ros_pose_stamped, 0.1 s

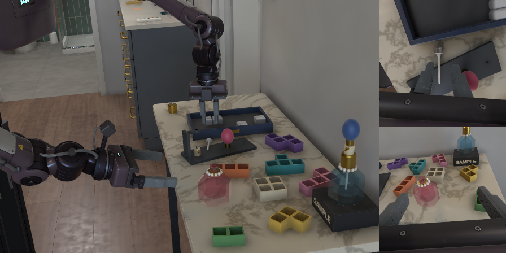R 462 -131 153, 81 50 -29, 51 -86 -5, 110. L 478 324 84, 2 0 -100, 100 6 2, 27. Base. Camera 756 -1039 657, -23 89 -39, 97 22 -5
right_pose: {position: {x: 0.4620, y: -0.1314, z: 0.1533}, orientation: {x: -0.779, y: -0.201, z: -0.567, w: 0.177}}
right_gripper: {position: 0.1100}
left_pose: {position: {x: 0.4784, y: 0.3236, z: 0.0844}, orientation: {x: 0.686, y: 0.728, z: 0.006, w: 0.008}}
left_gripper: {position: 0.0272}
base: {forward: 0.0000, left: 0.0000, turn_left: 0.000}

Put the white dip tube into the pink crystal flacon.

right_pose: {position: {x: 0.4672, y: -0.0943, z: 0.1235}, orientation: {x: -0.740, y: -0.249, z: -0.589, w: 0.207}}
left_pose: {position: {x: 0.4691, y: 0.3393, z: 0.0625}, orientation: {x: 0.653, y: 0.757, z: -0.002, w: 0.000}}
base: {forward: 0.0001, left: -0.0001, turn_left: 0.000}
